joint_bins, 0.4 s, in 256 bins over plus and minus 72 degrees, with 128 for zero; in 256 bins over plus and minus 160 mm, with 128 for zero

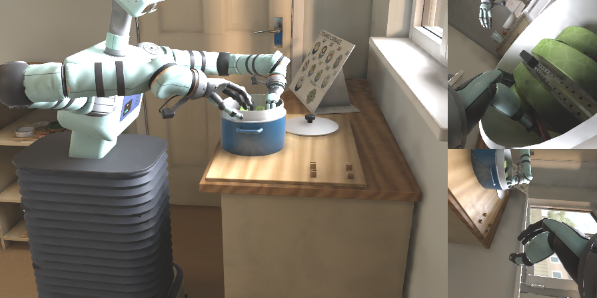R joints 97 122 -76 123 153 -27 -83, 519 -338 264, 76 0 -64, 22 94 26, 31, tips 13 18 105, 18 61 105, 3 62 106. L joints 78 56 -50 92 132 -76 -25, 559 90 91, 1 -16 -99, 0 99 -16, 81, tips 11 17 101, 18 -91 104, 3 -92 105. Torso joints 132. Base. Camera 648 -1375 589, -15 92 -37, 99 15 -3

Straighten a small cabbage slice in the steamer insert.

128 128 128 128 128 128 128 97 128 128 128 128 128 128 128 128 128 133 131 129 129 133 124 132 255 127 130 127 128 128 128 128 128 128 128 128 128 128
